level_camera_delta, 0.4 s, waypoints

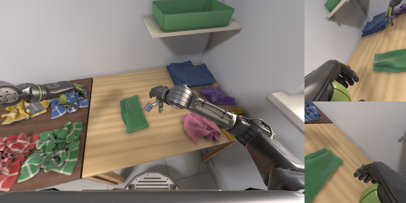R 20 472 360, -6 99 13, -42 -14 89, 79, tips 15 0 125, 21 94 126, 4 94 126, -12 95 122, -28 96 107. L -333 423 336, 11 98 16, -53 20 -82, 40, tips 15 -19 125, 21 -74 126, 4 -74 125, -13 -74 122, -28 -76 109. Base. Head 0 52. Camera 1393, 0 79 62, 100 0 0

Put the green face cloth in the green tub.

R367580532490511495500t500500500i500500500m500500500r500501500l500500500 L500499500500500500500t500500500m500500500l500500500 B500500500
